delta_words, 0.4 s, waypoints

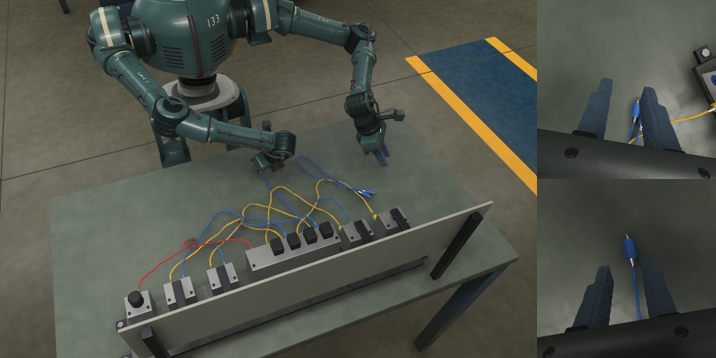R -22 987 848, -29 86 41, 82 0 58, 28. L 340 918 813, 49 86 -14, -30 1 -95, 28. Base. Camera 1056, 0 78 62, 100 0 0

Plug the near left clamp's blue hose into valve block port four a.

R left 12 down 52 away 24 cw 1 L right 0 B500500500
